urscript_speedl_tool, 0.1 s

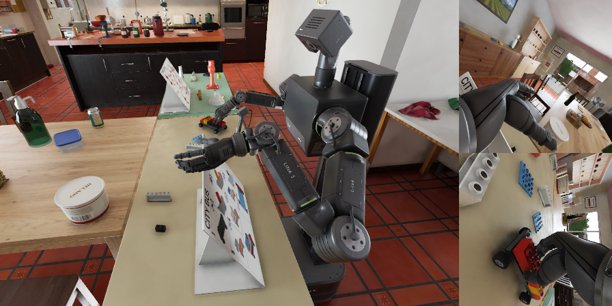R -72 614 1276, -43 81 40, -65 3 -76, 26, tips 14 19 105, 19 58 105, 5 58 105, -9 36 47, -18 35 42. L -107 330 520, -87 23 44, 45 -1 89, 81, tips 13 10 103, 18 -89 104, 3 -89 105, -11 -90 102, -24 -88 86. Base. Camera 1425, 0 55 83, 100 1 0

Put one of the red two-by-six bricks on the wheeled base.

speedl(in_tool([0.013, -0.003, 0.015, 0.00, 0.00, 0.00]), a=5) # right
rq_move(219) # right
set_thumb([0.000, 0.025, -0.020]) # right
set_index([0.000, -0.012, -0.009]) # right
set_middle([0.003, -0.021, -0.004]) # right
set_ring([0.000, 0.000, 0.000]) # right
set_little([0.000, 0.000, 0.000]) # right
speedl(in_tool([0.000, 0.000, 0.000, 0.00, 0.00, 0.00]), a=5) # left
rq_move(0) # left
set_thumb([0.000, 0.000, 0.000]) # left
set_index([0.000, 0.000, 0.000]) # left
set_middle([0.000, 0.000, 0.000]) # left
set_ring([0.000, 0.000, 0.000]) # left
set_little([0.000, 0.000, 0.000]) # left
set_base([0.000, 0.000, 0.00])
